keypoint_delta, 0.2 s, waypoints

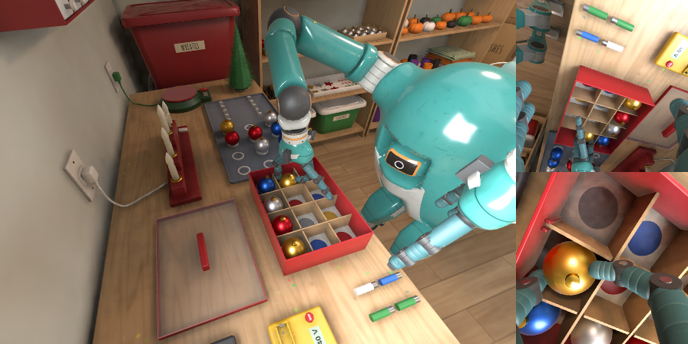R 90 479 457, 10 99 -4, 78 -10 -61, 93, tips 0 -61 146, 12 -3 136, -12 102 129. L 237 313 194, -16 97 21, -80 -1 -60, 126, tips 0 75 145, 12 -74 147, -12 -74 147. Base. Camera 534, -2 69 72, 100 4 0

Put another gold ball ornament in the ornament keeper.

R500504500511499491489501509t500507501i500494496m500500500 L500500500499499501500499499 B500500500
